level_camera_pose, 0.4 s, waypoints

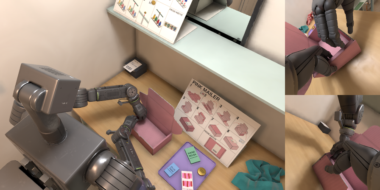R -73 1124 724, 11 93 36, 30 -38 88, 37, tips 12 15 104, 17 65 105, 4 64 105, -10 64 102, -23 66 92. L -25 1157 793, -5 99 16, -66 -16 73, 4, tips 11 -30 103, 19 -47 103, 3 -48 102, -10 -48 101, -23 -49 92. Base. Camera 2052, 0 77 64, 100 0 0
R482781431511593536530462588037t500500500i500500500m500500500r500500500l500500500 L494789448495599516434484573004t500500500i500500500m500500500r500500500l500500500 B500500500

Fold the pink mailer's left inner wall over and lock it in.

R482785431511593534530464589036i501497501 L494791448492598520434479573001t505477489i499507498m501508496r500502499
